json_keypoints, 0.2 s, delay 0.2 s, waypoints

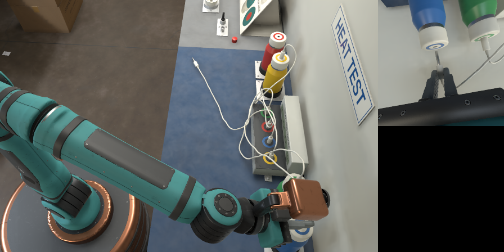R 798 -101 236, 89 22 -39, -24 97 0, 12. Camera 581 -337 906, -9 55 -83, 99 15 -1
{"arm": {"points": [690.8, -127.2, 282.7, 802.0, -116.8, 235.8, 794.2, -85.2, 235.6]}}

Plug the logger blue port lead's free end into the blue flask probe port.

{"arm": {"points": [692.0, -126.8, 260.7, 801.3, -110.3, 213.1, 796.5, -90.8, 212.9]}}
